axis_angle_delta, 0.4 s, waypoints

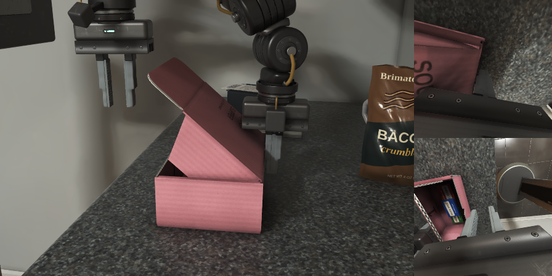R 422 -50 174, 2 0 -100, -96 -26 -2, 26. L 646 81 41, -1 0 -100, 98 21 -1, 0. Base. Camera 787 -646 333, -32 89 -31, 94 34 0

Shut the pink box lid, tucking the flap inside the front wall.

right position: 2.1 2.2 0.3; rotation: 0.05 0.35 -0.94 3.5
left position: 0.0 0.1 -0.1; rotation: 0.32 -0.93 -0.19 0.4; gripper: 0.3
